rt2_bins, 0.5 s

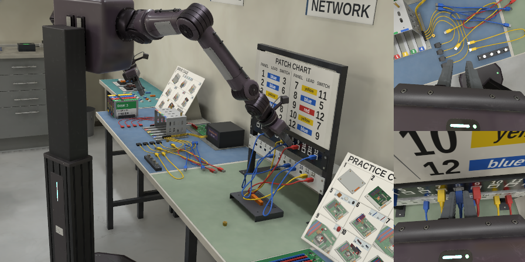R 315 -720 247, 61 -32 -72, -47 -88 0, 13. L 349 48 287, 28 -32 -90, -77 -64 -1, 23. Base. Camera -1177 -1420 805, 76 57 -31, 61 -79 4

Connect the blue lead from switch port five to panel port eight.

0 137 123 131 126 124 128 255 128 128 128 128 128 128 202 128 128 128
